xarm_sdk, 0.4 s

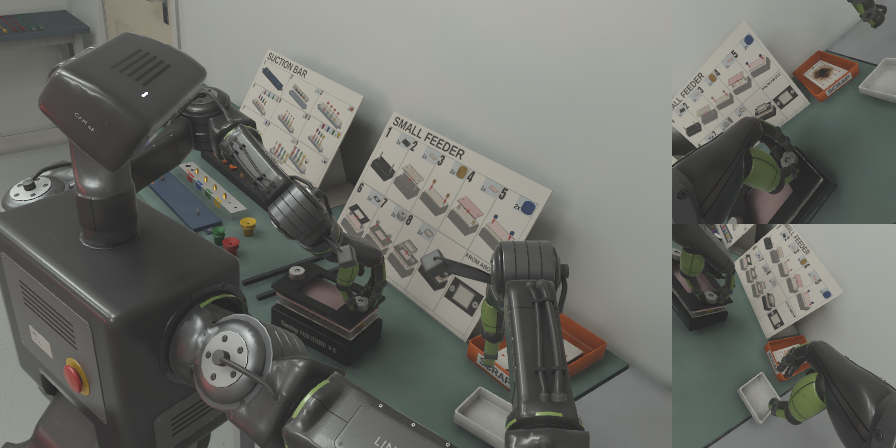R 381 -328 967, 1 0 -100, 91 42 1, 40, tips 15 19 124, 24 74 125, 6 74 125, -10 40 66, -21 40 59. L 395 -83 908, 6 -1 -100, -97 25 -6, 16, tips 22 -31 124, 26 -64 126, 4 -62 125, -10 -41 57, -22 -41 51. Base. Camera -315 -624 1563, 66 56 -50, 67 -74 5
right.set_servo_cartesian([380.8, -327.7, 966.6, 179.5, 0.1, 115.1])
right.set_gripper_position(355)
right.move_thumb(14.7, 18.8, 124.1)
right.move_index(23.9, 73.8, 125.1)
right.move_middle(5.9, 73.9, 124.8)
right.move_ring(-10.0, 40.0, 65.7)
right.move_little(-21.2, 39.5, 59.1)
left.set_servo_cartesian([395.0, -83.0, 907.5, -176.5, 0.4, -104.6])
left.set_gripper_position(144)
left.move_thumb(21.8, -31.2, 123.7)
left.move_index(26.3, -63.6, 125.7)
left.move_middle(4.4, -61.5, 124.5)
left.move_ring(-9.8, -41.2, 56.9)
left.move_little(-21.9, -41.3, 51.4)
base.move(0.0, 0.0, 0.0)

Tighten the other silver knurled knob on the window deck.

right.set_servo_cartesian([381.4, -328.0, 966.1, 179.6, 0.0, 115.2])
right.set_gripper_position(354)
right.move_thumb(14.8, 18.9, 124.2)
right.move_middle(5.9, 73.3, 124.8)
right.move_ring(-10.1, 40.0, 65.6)
right.move_little(-20.9, 39.5, 59.1)
left.set_servo_cartesian([394.3, -85.4, 907.5, -179.3, 0.0, -97.2])
left.set_gripper_position(123)
left.move_thumb(22.5, -30.0, 123.8)
left.move_index(26.9, -64.9, 125.9)
left.move_middle(4.4, -62.7, 124.6)
left.move_ring(-9.8, -40.7, 57.5)
left.move_little(-22.1, -40.9, 52.0)
